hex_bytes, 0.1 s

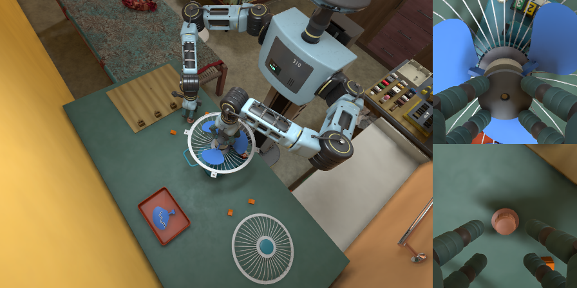R -30 902 605, 0 100 0, 29 0 96, 36, tips 19 -26 131, 19 26 131, -19 26 131, -19 -26 131. L 110 718 384, 0 100 0, 81 0 -58, 28, tips 19 22 130, 19 -22 131, -19 -21 130, -19 22 130. Base. Camera 971, 10 89 43, 99 -11 0

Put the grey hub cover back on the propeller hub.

800800800800800800ABB8008008008008008008008008008008008007FB801831800800800E25800800800800800800800800800800800800800800800
